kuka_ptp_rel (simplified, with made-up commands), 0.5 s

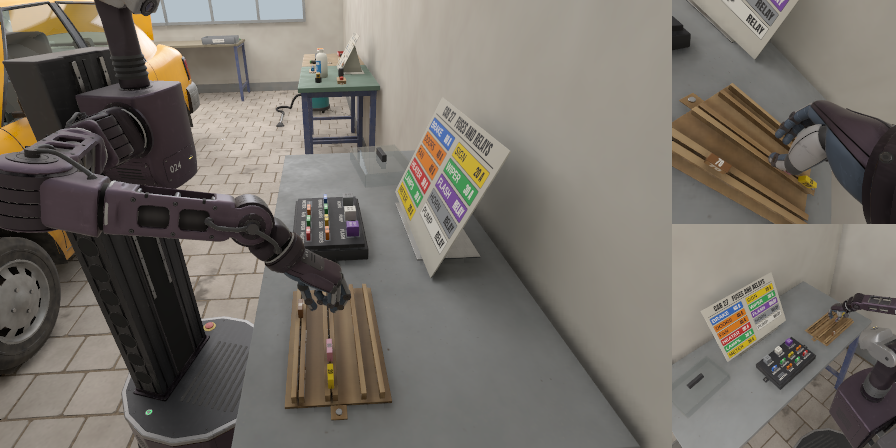R joints 109 63 -122 96 84 -38 21, 551 -291 81, 1 0 -100, 96 28 1, 20, tips 12 23 104, 20 56 105, 5 56 105, -8 33 55, -18 33 50. Torso joints 619. Base. Camera 698 -755 526, -22 83 -51, 97 24 -2

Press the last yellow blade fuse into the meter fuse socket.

PTP_REL {A1 -9.85, A2 -1.97, A3 7.29, A4 -22.69, A5 23.06, A6 -0.71, A7 -32.02}
GRIP(20.2)
